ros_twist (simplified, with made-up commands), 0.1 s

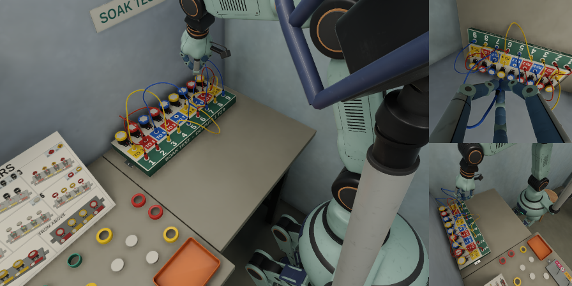R 534 -44 267, 28 -14 -95, 30 95 -5, 5, tips 0 -11 146, 7 5 146, -10 6 146. Base. Camera -3 489 781, 43 -49 -76, -77 -64 -3

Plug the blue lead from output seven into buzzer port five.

twist: {linear: {x: 0.178, y: 0.001, z: -0.046}, angular: {x: -0.03, y: -0.02, z: 0.01}}
gripper: {position: 0.002}
thumb: {thumb_x: 0.000, thumb_y: 0.019, thumb_z: -0.020}
index: {index_x: -0.019, index_y: -0.010, index_z: -0.020}
middle: {middle_x: 0.018, middle_y: -0.011, middle_z: -0.019}
cmd_vel: {linear: {x: 0.000, y: 0.000}, angular: {z: 0.00}}
